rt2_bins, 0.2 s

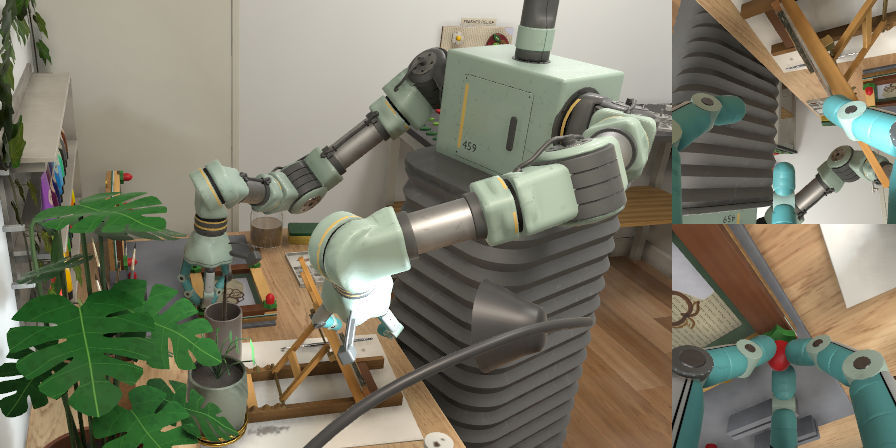R 565 -241 64, 8 -3 -100, 98 17 7, 10, tips 0 -15 145, 8 5 145, -13 7 145. L 506 156 235, -49 -45 -75, 87 -35 -36, 61, tips 0 39 147, 33 -19 146, -33 -19 146. Base. Camera 1058 807 763, -55 -72 -42, -81 58 6

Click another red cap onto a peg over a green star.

0 128 128 124 128 128 128 226 128 128 128 128 128 128 128 128 128 128 128 128 128 128 128 145 128 128 128 128 128 128 128 128 128 128 128 128
